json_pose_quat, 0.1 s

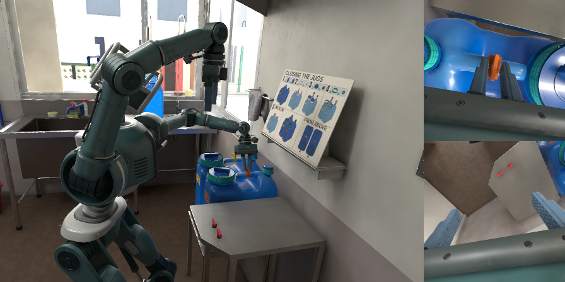R 352 -24 1316, 0 0 -100, 0 100 0, 110. L 498 420 915, 18 -43 -88, -92 -39 0, 19. Base. Camera 467 -880 1482, -12 94 -32, 99 14 6
{"right": {"position": [0.352, -0.024, 1.316], "rotation": [0.000, 0.000, 1.000, 0.001], "gripper": 0.110}, "left": {"position": [0.498, 0.420, 0.915], "rotation": [0.135, 0.809, -0.537, 0.199], "gripper": 0.019}, "base": [0.000, 0.000, 0.000]}

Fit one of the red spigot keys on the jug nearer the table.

{"left": {"position": [0.490, 0.439, 0.934], "rotation": [0.134, 0.809, -0.536, 0.200]}}
